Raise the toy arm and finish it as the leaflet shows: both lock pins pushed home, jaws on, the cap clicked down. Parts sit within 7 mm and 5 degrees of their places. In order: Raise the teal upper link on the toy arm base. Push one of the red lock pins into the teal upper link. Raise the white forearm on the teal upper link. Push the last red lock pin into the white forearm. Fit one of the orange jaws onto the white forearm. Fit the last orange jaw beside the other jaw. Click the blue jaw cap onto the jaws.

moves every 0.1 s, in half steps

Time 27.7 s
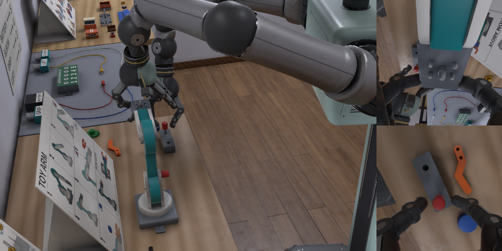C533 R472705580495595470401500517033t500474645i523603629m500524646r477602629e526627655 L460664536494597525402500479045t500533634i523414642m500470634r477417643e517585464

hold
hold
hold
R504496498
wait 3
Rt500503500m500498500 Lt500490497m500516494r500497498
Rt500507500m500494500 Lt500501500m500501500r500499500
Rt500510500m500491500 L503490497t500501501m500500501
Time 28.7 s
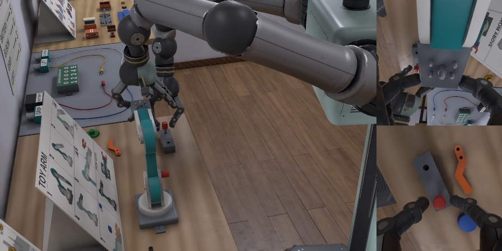C533 R473705580495595470401500517026t500478645i523603629m500521646r477602629e526627655 L460663536494597525402499479048t500535635i523414642m500469635r477417644e517585464

Rt500511500m500489500 Lt500500501m500500501
Rt500503499i500499501m500496499 L504498498t500501502m500501502
Rt500512495i500495504m500483493r500497503 Lt500501502i500499499m500500502
Rt500521489i500494505m500468482r500494505 Lt500507507i500496497m500495508r500496497
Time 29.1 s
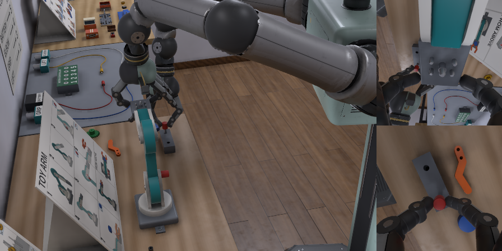C533 R473705580495595470401500517013t500484644i523600631m500514645r477601631e526627655 L460663536494597525402499479052t500537637i523414642m500467638r477416643e517585464

Rt500527485i500494505m500461475r500494505 Lt500506505i500490493m500491508r500489493
Ri500494505r500494505 Lt500504503i500489492m500493505r500489493
Rt500526486i500494505r500494505 Lt500501500i500489492m500497500r500489492
Ri500493505r500493505 Li500492494m500499498r500493494
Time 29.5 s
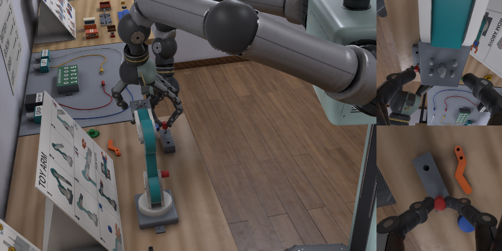C533 R473705580495595470401500517011t500486643i523593637m500514645r477594637e526627655 L460663536494597525402500479065t500542642i523401633m500460644r477404635e517585464

Ri500493504 Lr500493494
Lt500500499i500498498r500493494
Ri500495503r500496502 Li500498498r500493494
Ri500493504r500496502 Lr500496496
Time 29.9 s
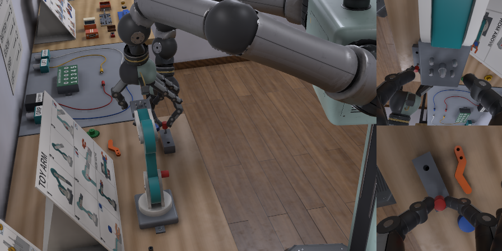C533 R473705580495595470401500517011t500486643i523586641m500514645r477587641e526627655 L460663536494597525402500479065t500542641i523400631m500459643r477398630e517585464

Rr500496503 Li500497497
Rr500495503
Rr500497502 L501494498t500497495i500498498m500503495
R503494500i500498501r500501499 L501488498t500493491m500507491
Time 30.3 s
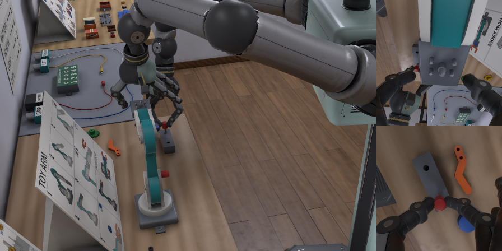C533 R473705580495595470401500517011t500486643i523581644m500514645r477583643e526627655 L460662536494597525402500479061t500540639i523400632m500462640r477397629e517585464

R503488500r500501499 L507476498t500491489m500509489
R501482498 L516458500t500491492m500510493
R503476497m500462475r500498501 L529440503m500510496
R504470498 L543430508t500496498m500509499
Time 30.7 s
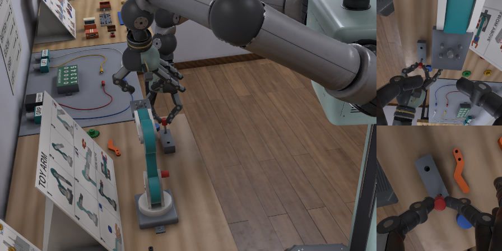C533 R473701580495595469401500517011t500486643i523580645m500514645r477583643e526626655 L464652536494597525402499479039t500530629i523400632m500474631r477397629e520581464

R504466495499498504500r500497501e502476504 L559424510t500497500
R502464488495496509500 L571424512t500497501e538450495
R502466478489492517500 L572428511t500496501e545446496
R504472467480488527500r500497501 L568434510t500495501e538458498
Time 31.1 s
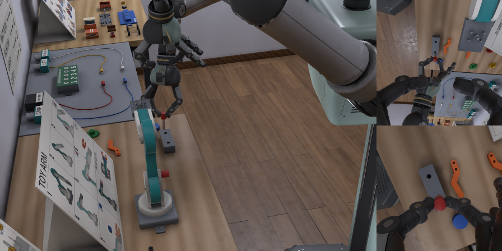C533 R472694576487592463401491512011t500486643i523580645m500514645r477580644e528623657 L478636539494597525402499479031t500527629i523400632m500478631r477397629e528570461

R506480458475486536500 L553450508i500496496e526474501
R507484454472486542500 L535468505e513486503
R508486450473486545500 L519482503
R510486448471488547500 Li500497498
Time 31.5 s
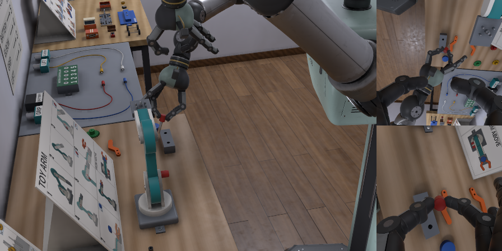C533 R473691567468578447406466507011t500486643i523580645m500514645r477578645e538629667 L484630541494597525402500479028t500524629i523400632m500478631r477397629e532566461

R511486447470492548500
R513486443470494548500
R518484442472498549500e532550514
R519482440473500551500
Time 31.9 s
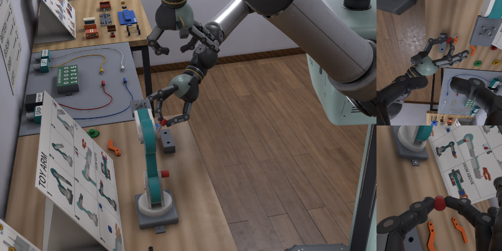C533 R475686553445546430427433514011t500486643i523579645m500514645r477578645e547640671 L484630541495597525402500479027t500523629i523398629m500478631r477397629e532566461

R520480436478504552500
R522478430480508551500
R529472422483512551500
R535468415489518551500e471626413
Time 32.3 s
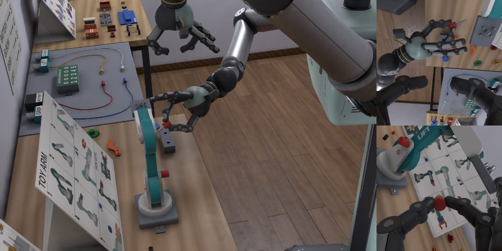C533 R480680538429513430458414527011t500486643i523579645m500514645r477578645e546658665 L484630541495597525402500479027t500523629i523398629m500478631r477397629e532566461

R542462410496524546500
R547458406502528538500
R549454408506528531500
R548454418509528523500
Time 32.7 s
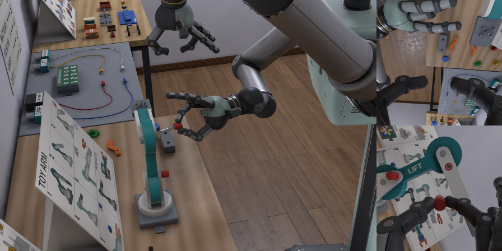C533 R489671519417494445487405530011t500486643i523579645m500514645r477578645e542687635 L484630541495597525402500479027t500523629i523398629m500478631r477397629e532566461

R542458434511524515500e540592340
R530468455509516508500e551566383
R518480476505510504500e542540431
Re523518470
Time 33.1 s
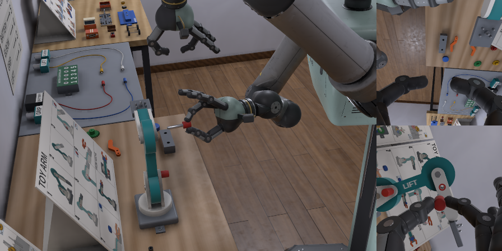C533 R494665511412493453494403525011t500486643i523579645m500514645r477578645e551702610 L484630540495597525402500479027t500523629i523398629m500478631r477397629e532566461

hold
hold
hold
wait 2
R503498500 L503498503
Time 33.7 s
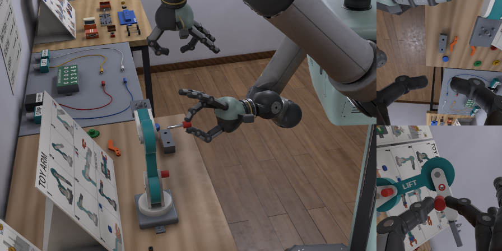C533 R494665511412493453495403525011t500486643i523579645m500514645r477578645e552703609 L484630541495597525402500479027t500523629i523398629m500478631r477397629e532566461

hold
R503498500502500501500
hold
hold
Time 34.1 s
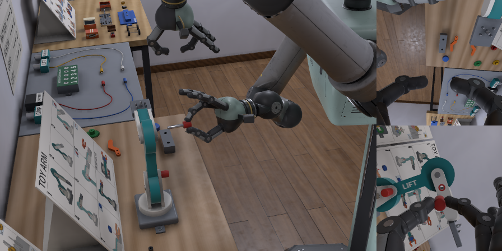C533 R494665511412493453495403524011t500486643i523579645m500514645r477578645e552703609 L484630541495597525402500479027t500523629i523398629m500478631r477397629e532566461

R500496497499500502500
R495494493
R488494490499502504500
R483492486498502506500
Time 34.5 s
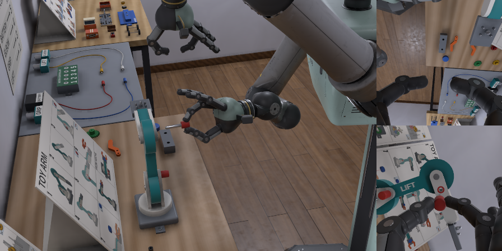C533 R492664509412491454497403525011t500486643i523579645m500514645r477578645e551703607 L484630541495597525402500479027t500523629i523398629m500478631r477397629e532566461

R483492486499502504500
R485494490
R491496495
R496498499
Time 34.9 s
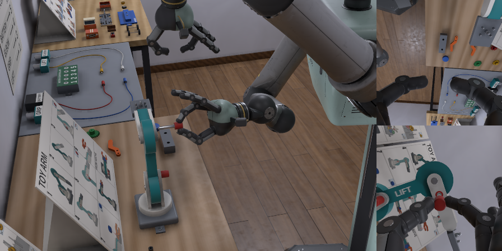C533 R489663507411489455499403526011t500486643i523579645m500514645r477578645e549702605 L484630541495597525402500479027t500523629i523398629m500478631r477397629e532566461

hold
hold
R502498501
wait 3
R503498503
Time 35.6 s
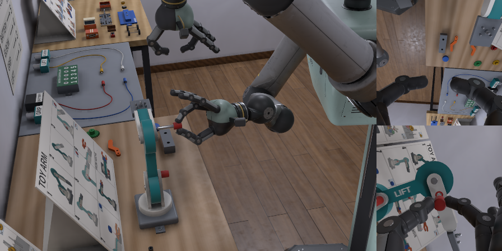C533 R488664507411489455499403526011t500486643i523579645m500514645r477578645e549701606 L484630541495597525402500479027t500523629i523398629m500478631r477397629e532566461

R502498504
hold
hold
hold
R501500498500500503500
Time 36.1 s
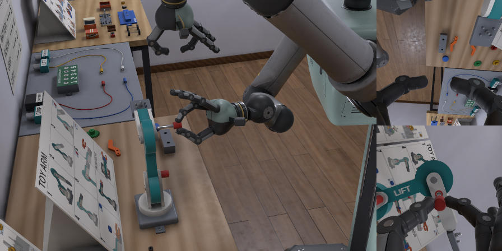C533 R488664507411489455499403526011t500486643i523579645m500514645r477578645e549701606 L484630541495597525402500479027t500523629i523398629m500478631r477397629e532566461

R497500497
R490498497
R485496496
R485498496e482488503
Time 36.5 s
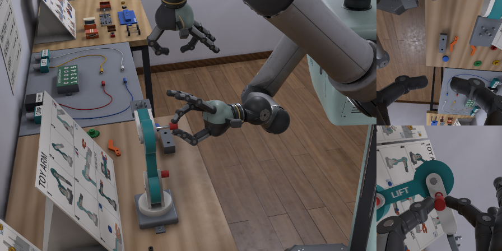C533 R485664506412488455500403526011t500486643i523579645m500514645r477578645e548701606 L484630541495597525402500479027t500523629i523398629m500478631r477397629e532566461

R483498496
R475498495
R468498494
R471498494
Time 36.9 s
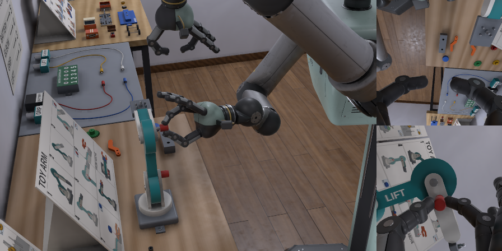C533 R479664505411488455500403526011t500486643i523579645m500514645r477578645e544698606 L484630541495597525402500479027t500523629i523398629m500478631r477397629e532566461

R477498496
hold
Rt500525487m500461474
R498498499
hold
